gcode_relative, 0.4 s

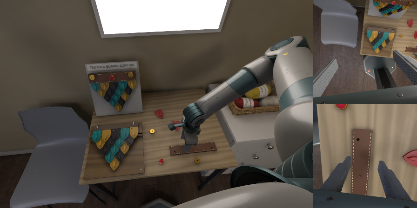R 381 -285 54, 0 0 -100, 94 -34 0, 62. L 611 169 690, 0 0 -100, 0 -100 0, 128. Base. Head -21 50. Camera 127 -29 768, 60 -23 -77, -37 -93 0

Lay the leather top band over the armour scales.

T1 G91 G1 X-11.0 Y-15.4 Z-12.1 A0.1 B0.0 C1.6 S61.9
T2 G91 G1 X0.0 Y-0.5 Z0.0
